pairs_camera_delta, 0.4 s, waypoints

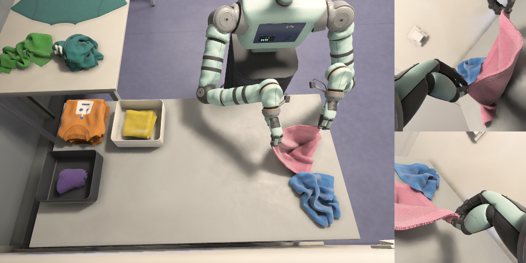R 299 36 950, 6 60 80, 15 78 -60, 0, tips 14 36 102, 18 48 104, 4 49 105. L 500 -26 977, 0 62 78, 14 -78 62, 0, tips 15 -37 102, 18 -49 105, 3 -46 103. Base. Camera 1797, -3 -42 -91

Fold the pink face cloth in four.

R: position x=-23 y=-24 z=-23 rotation rx=-2.0 ry=+1.2 rz=+2.6 grip=-1 thumb thumb_x=+0 thumb_y=+10 thumb_z=-4 index index_x=-1 index_y=-8 index_z=-3 middle middle_x=+0 middle_y=-4 middle_z=-2 | L: position x=-12 y=-7 z=-30 rotation rx=-1.6 ry=-1.3 rz=-3.0 thumb thumb_x=+0 thumb_y=-9 thumb_z=-3 index index_x=-1 index_y=+9 index_z=-3 middle middle_x=+0 middle_y=+0 middle_z=+0 | base forward=+0 left=+0 turn_left=+0.0
